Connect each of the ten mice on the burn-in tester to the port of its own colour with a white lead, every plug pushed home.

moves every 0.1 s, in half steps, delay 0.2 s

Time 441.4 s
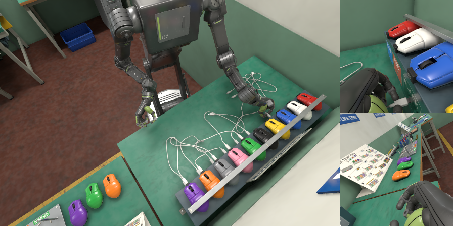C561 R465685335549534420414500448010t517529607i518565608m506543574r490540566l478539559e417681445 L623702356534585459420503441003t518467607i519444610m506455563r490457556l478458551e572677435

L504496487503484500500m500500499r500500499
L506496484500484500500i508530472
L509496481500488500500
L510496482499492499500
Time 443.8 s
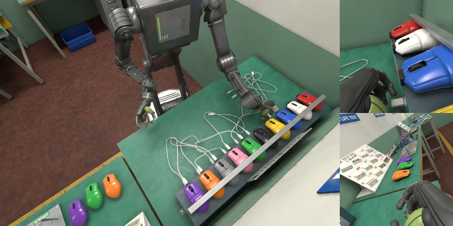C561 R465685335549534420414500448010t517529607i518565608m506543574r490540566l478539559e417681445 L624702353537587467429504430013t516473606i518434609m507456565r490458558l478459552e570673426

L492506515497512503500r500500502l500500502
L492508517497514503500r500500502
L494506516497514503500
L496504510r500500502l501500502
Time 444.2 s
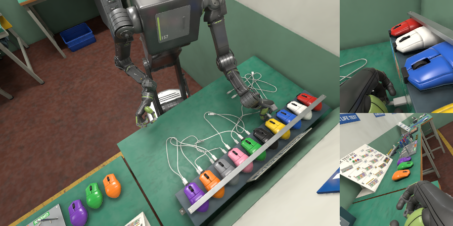C561 R465685335549534420414500448010t517529607i518565608m506543574r490540566l478539559e417681445 L622703354534587464425502434013t517473606i517433608m507457574r490459564l478460557e570675429

hold
hold
L497494500t500495500i500505500
L497492500
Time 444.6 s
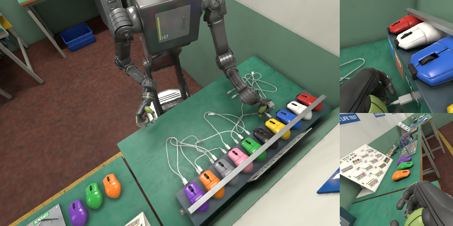C561 R465685335549534420414500448010t517529607i518565608m506543574r490540566l478539559e417681445 L622704356531587461421500438013t517473606i517433608m507456574r490459566l479461559e570677434

L497494500i500505500r500501500
Li501505500
Li501505500
Lt501499500i501505500
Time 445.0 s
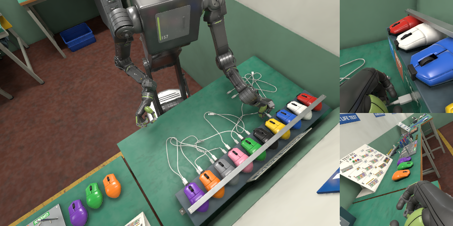C561 R465685335549534420414500448010t517529607i518565608m506543574r490540566l478539559e417681445 L621704356531587461421500438006t517468606i518438608m507456574r490459566l479461559e570677433

Lt500497500i500505500
Lt500496500i500505500
Lt500496500i500505500
Lt501498499i501503498
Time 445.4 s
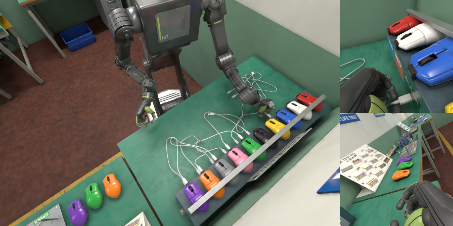C561 R465685335549534420414500448010t517529607i518565608m506543574r490540566l478539559e417681445 L621704356531587461421500438002t517467606i519443608m507456574r490460566l479461559e570677433

Lt501492495i502509494m500500498r500500498l500500498
Lt502486490i503514489m500500497r500500497
Lt502484489i503516488m500500497l501500497
Lt502482489i504518488m500500497r500500497
Lm500500497r500500497l501500498
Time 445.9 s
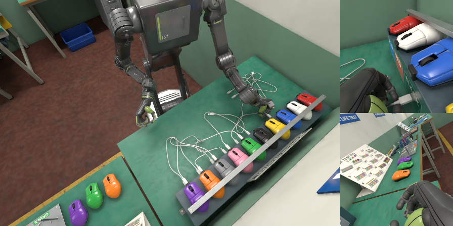C561 R465685335549534420414500448010t517529607i518565608m506543574r490540566l478539559e417681445 L621704356531587461421500438001t518466607i519444609m507456572r490460564l479461558e570677433

L500498500m500500497l500500498
L501498496500498500500m500500497r500500497l500500498
L505498491
L506498487499496499500m500500497r500500497l500499498
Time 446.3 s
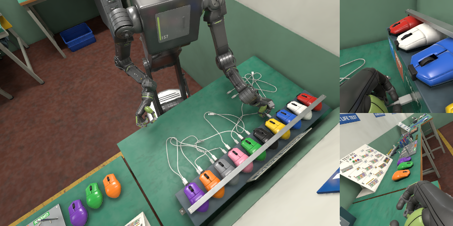C561 R465685335549534420414500448010t517529607i518565608m506543574r490540566l478539559e417681445 L621704356531587461422500438000t517466607i518444609m507456568r491460561l479460555e570677433

L509498484
L509498484497498500500m500500497r499499498l500499498
hold
L505496491500504500500
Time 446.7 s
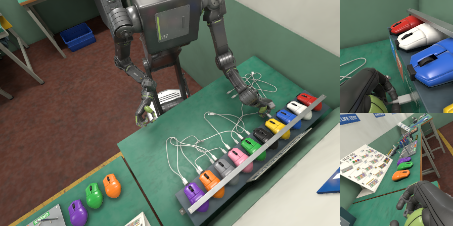C561 R465685335549534420414500448010t517529607i518565608m506543574r490540566l478539559e417681445 L622704356532587462423500436000t516464606i519446608m507456565r491460558l479460553e570676431

L503496497500508500500m500499499r500499499l500499499
L501496499
hold
Lr500498499
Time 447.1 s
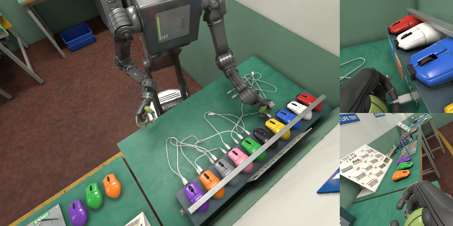C561 R465685335549534420414500448010t517529607i518565608m506543574r490540566l478539559e417681445 L621704356530587461422499438000t517464606i519446608m507456563r490459557l478459552e570676433

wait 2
L501496499
L500496500
Lt502488493i502510493m500500502r500501502l500501501
Lt501498498i500498498m500500504r500501504l501502505
Lt500506500i499490500m499500508r500501506
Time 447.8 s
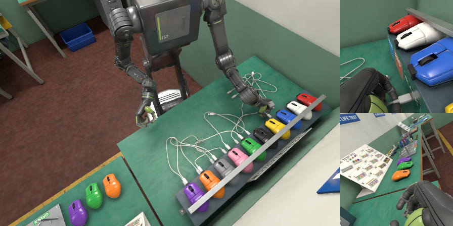C561 R465685335549534420414500448010t517529607i518565608m506543574r490540566l478539559e417681445 L621704356530587461421499438000t517464606i519446608m507455563r490457556l478458551e570677433

L500496500t499507500i498489500r500501505l500502507
Lt499508502i498490501m500500506r500500502l500501504
Lt500503501i499496500m500500502r500500502l500500503
Lm500500502r500500502
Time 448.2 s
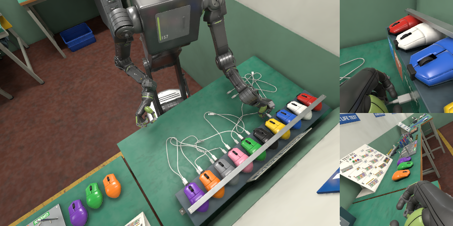C561 R465685335549534420414500448010t517529607i518565608m506543574r490540566l478539559e417681445 L621704356531587461421500438008t517469606i518437607m506455571r490459562l479461558e570677433

L499496501i500501500
L497488503r500500502
L495480509i500501500m500501501
L486470525r500501501
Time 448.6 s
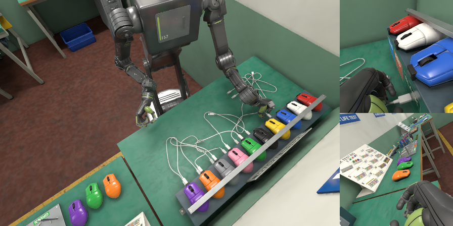C561 R465685335549534420414500448010t517529607i518565608m506543574r490540566l478539559e417681445 L621703356531587461421500438011t518471607i517434608m506456573r490459564l479461559e570677433

L474464538r500501501e503512530
L462464552500506500500m500500501
L455470556500516500500
L457478548500534500500
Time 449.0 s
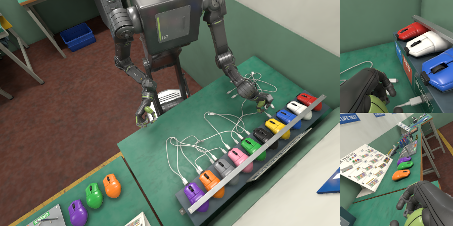C561 R465685335549534420414500448010t517529607i518565608m506543574r490540566l478539559e417681445 L617697362530587460421500439010t518471607i517435608m506457574r490460566l479461559e570678437

L462486530500552500500
L470492519500560500500e534500585
L475494510500560500500e544490580
L478494507500560500500
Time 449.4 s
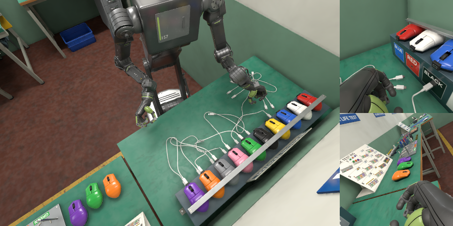C561 R465685335549534420414500448010t517529607i518565608m506543574r490540566l478539559e417681445 L608693370520587454409500459010t518471607i517435608m506457574r490460566l479461559e571682453

L478494507499560501500
L478494507499560501500
L476494506500560500500
L480494504500548500500
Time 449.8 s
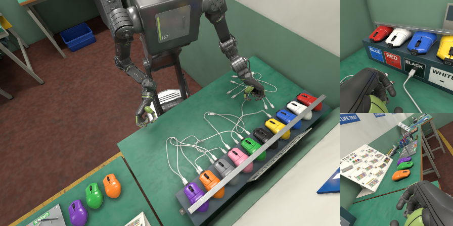C561 R465685335549534420414500448010t517529607i518565608m506543574r490540566l478539559e417681445 L601692372495587450401500511010t518471607i517435608m506457574r490460566l479461559e581679470

L486496504499536501500e539466532
L493498502499520501500
hold
hold
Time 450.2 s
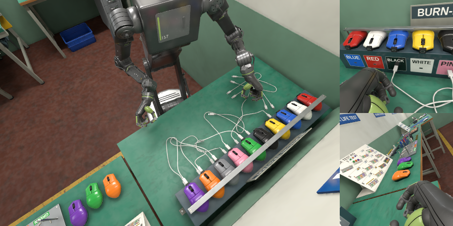C561 R465685335549534420414500448010t517529607i518565608m506543574r490540566l478539559e417681445 L597691373479587455410501543010t518471607i517435608m506457574r490460566l479461559e590671480

hold
hold
hold
L500500497
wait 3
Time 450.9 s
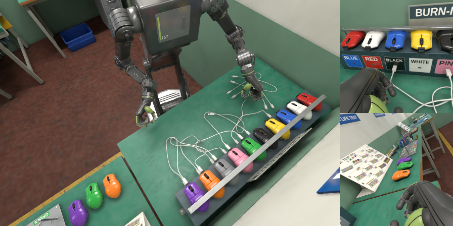C561 R465685335549534420414500448010t517529607i518565608m506543574r490540566l478539559e417681445 L597692373478586455410500543010t518471607i517435608m506457574r490460566l479461559e591671481

B500497500
B499488500
B499474499
L491496498501500499500 B498461499
B498451499
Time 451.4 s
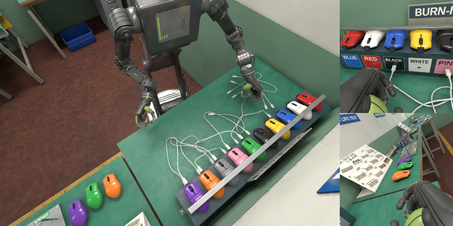C561 R465685335549534420414500448010t517529607i518565608m506543574r490540566l478539559e415681445 L597692373478586454410500543010t518471607i517435608m506457574r490460566l479461559e589671480

B497445499
B497442498
L504500504 B497442498
B498446499
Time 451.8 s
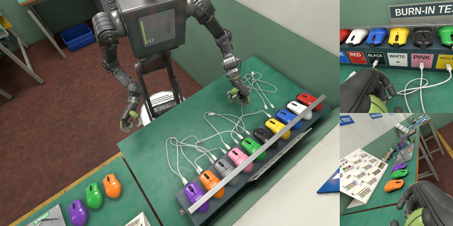C561 R443685328548534419414500449010t517529607i518565608m506543574r490540566l478539559e395681439 L575691365478587455410500544010t518471607i517435608m506457574r490460566l479461559e570671473

B498453499
B498462499
B499474499
B499486500
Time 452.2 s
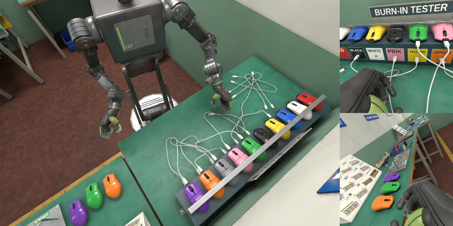C561 R420685321548534419414500449010t517529607i518565608m506543574r490540566l478539559e373681431 L552691358479587455410501544010t518471607i517435608m506457574r490460566l479461559e547671465

hold
hold
hold
hold
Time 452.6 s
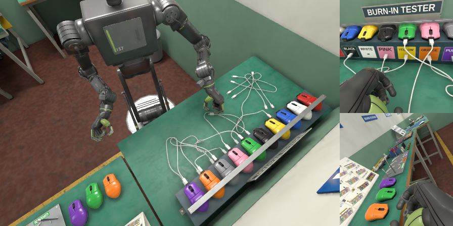C561 R413685318548534419414500449010t517529607i518565608m506543574r490540566l478539559e366682429 L545691355479587455410500544010t518471607i517435608m506457574r490460566l479461559e540670463

hold
hold
hold
hold
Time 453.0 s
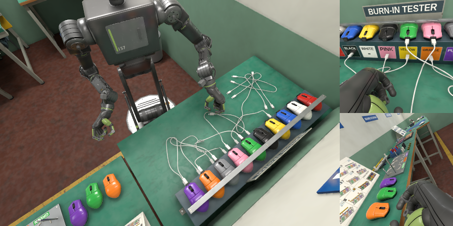C561 R413685319548534419414500449010t517529607i518565608m506543574r490540566l478539559e366681429 L546692356478587455410500544010t518471607i517435608m506457574r490460566l479461559e540671463

L501500501500502500500
L504500504500514500500
L507500507500528500500
L513502512500544500500
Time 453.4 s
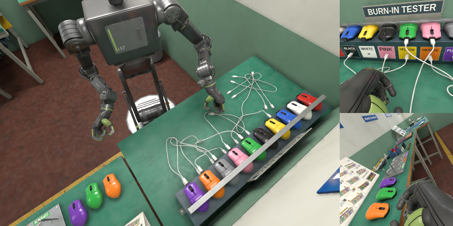C561 R413685319548534419414500449010t517529607i518565608m506543574r490540566l478539559e366681429 L546692356478587455410500545010t518471607i517435608m506457574r490460566l479461559e540670463

L518502513500554500500
L519502515501558501500
L519502515500560503500
L519500515499558501500e551418494
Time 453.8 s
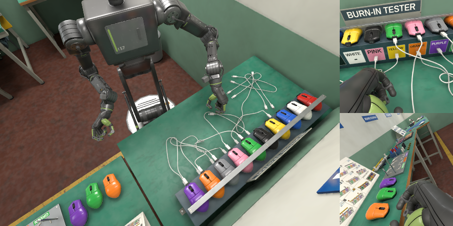C561 R413685319548534419414500449010t517529607i518565608m506543574r490540566l478539559e366681429 L548693358466587464428500570010t518471607i517435608m506457574r490460566l479461559e551658470

L522502514500556500500e527456484
L521506513500556500500e510496474
L516512512500556500500
L508530509499546501500
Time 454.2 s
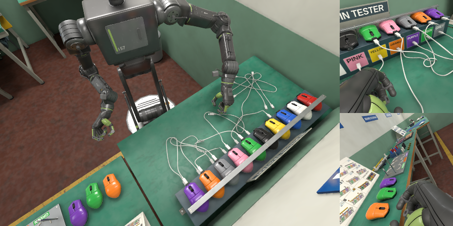C561 R413685319548534419414500449010t517529607i518565608m506543574r490540566l478539559e366681429 L551693362454587481460499592010t518471607i517435608m506457574r490460566l479461559e562642469

L502546507497530500500
L499546504500516500500
L499534501501506499500
L499518501
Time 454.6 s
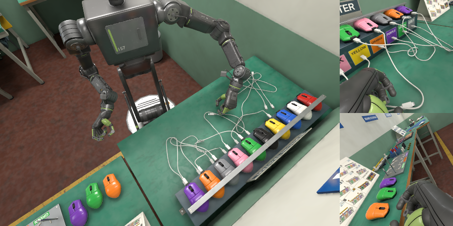C561 R413685319548534419414500449010t517529607i518565608m506543574r490540566l478539559e366682429 L554699365449586498496500600010t518471607i517435608m506457574r490460566l479461559e560649462

L499506501
hold
hold
hold
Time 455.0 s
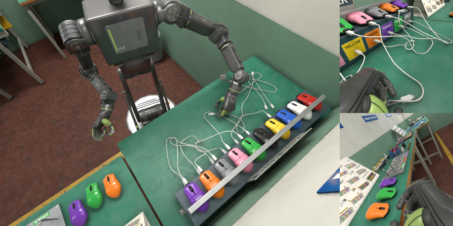C561 R413685319548534419414500449010t517529607i518565608m506543574r490540566l478539559e366682429 L554705365450586500500500600010t518471607i517435608m506457574r490460566l479461559e559651460

hold
hold
L497496500
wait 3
Le493510499
Le477534498
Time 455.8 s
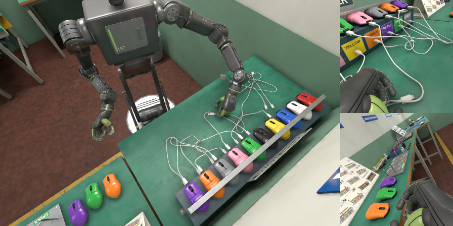C561 R413685319548534419414500449010t517529607i518565608m506543574r490540566l478539559e366682429 L554705365450587500500500600010t518471607i517435608m506457574r490460566l479461559e559651460

L497498500e463554494
L497498500e454560488
Le451558480
Le446556473
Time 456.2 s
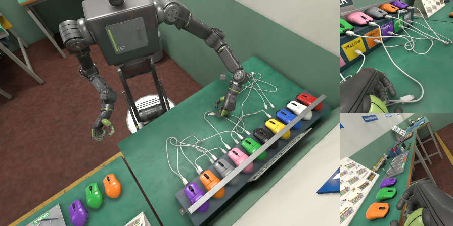C561 R413685319548534419414500449010t517529607i518565608m506543574r490540566l478539559e366682429 L554705365450587500500500600010t518471607i517435608m506457574r490460566l479461559e554658460

Le446552468
Le447548460
Le445544453
L496498499e445538448
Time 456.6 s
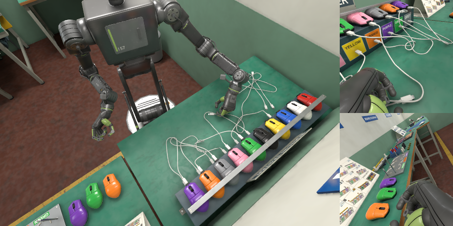C561 R413685319548534419414500449010t517529607i518565608m506543574r490540566l478539559e366681429 L555705365450587500500500600010t518471607i517435608m506457574r490460566l479461559e543670454

Le446530443
Le449522440
Le454516440
hold
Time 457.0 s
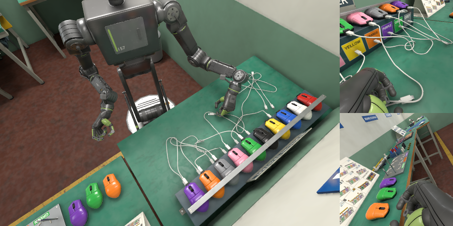C561 R413685319548534419414500449010t517529607i518565608m506543574r490540566l478539559e366682429 L554705365450587499500500600010t518471607i517435608m506457574r490460566l479461559e530679443

hold
hold
L500498500500500500500
hold
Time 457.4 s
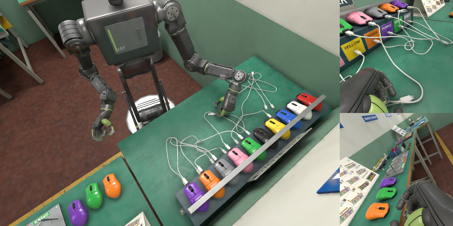C561 R413685319548534419414500449010t517529607i518565608m506543574r490540566l478539559e366682429 L554705365450587500500500600010t518471607i517435608m506457574r490460566l479461559e524681436

L494502497500502500500t500502500i500499500
L487510491500506500500
L481520485500510500500
L481524485500510500500
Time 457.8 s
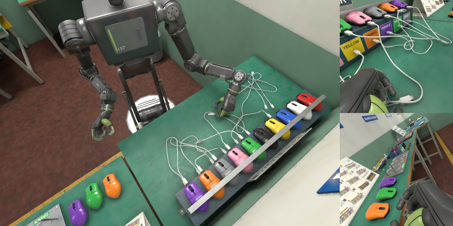C561 R413685319548534419414500449010t517529607i518565608m506543574r490540566l478539559e366682429 L554706365450587501501500600011t518472607i517434608m506456574r490460566l479461559e525681436

L485522489500508500500
L493520496e495500490
L497518500500502500500
hold
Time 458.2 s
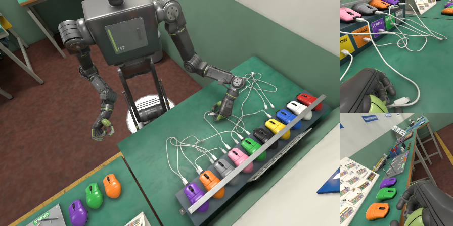C561 R413685319548534419414500449010t517529607i518565608m506543574r490540566l478539559e366682429 L551711362450586504508500600013t518473607i517434608m506456574r490460566l479461559e524681434

Lt499496500i500503501
Lt499495500i500504500
hold
Li500505500
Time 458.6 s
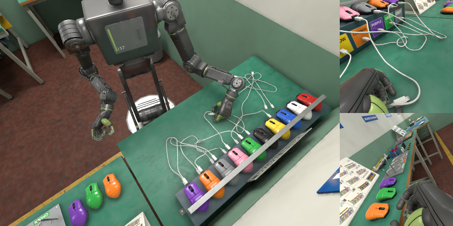C561 R413685319548534419414500449010t517529607i518565608m506543574r490540566l478539559e366681429 L551712362450587503508501600011t518472606i518435608m506456574r490460566l479461559e524680433

hold
Li500504501
Lt499503500i500504500
Li500504500
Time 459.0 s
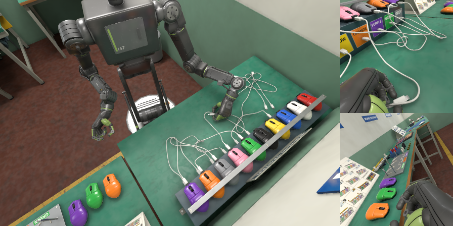C561 R413685319548534419414500449010t517529607i518565608m506543574r490540566l478539559e366681429 L551712362450587504508501600006t518468606i518439607m506456574r490460566l479461559e524680433

Li500504500
Li500504501
Li500504501
Li501504501
Lt500496499i501503498m500500499r500500499
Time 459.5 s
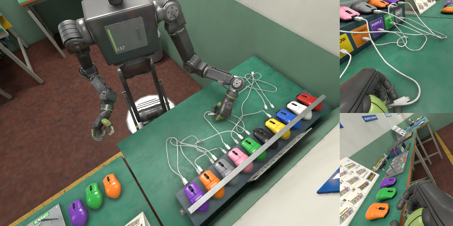C561 R413685319548534419414500449010t517529607i518565608m506543574r490540566l478539559e366681429 L551712362450587503508501600006t518470606i519443607m506456574r490460566l479461559e524680433

Lt501490497i502507495m500500497r500500497l500500498
Lt501485494i502512492
Lt501486494m500500497r500500497l501500497
L496506502m500500497r500500497
